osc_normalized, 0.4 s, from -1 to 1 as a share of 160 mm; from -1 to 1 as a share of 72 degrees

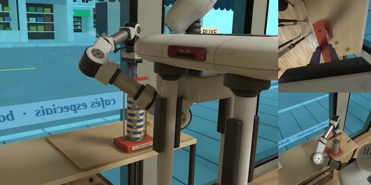R 603 -49 353, 0 1 -100, 100 0 0, 27. Base. Camera -547 744 583, 79 -58 -21, -59 -81 1

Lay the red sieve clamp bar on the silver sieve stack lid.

[0.005, -0.006, -0.028, -0.001, 0.000, -0.004, 1.00, 0.000, 0.000, 0.000]
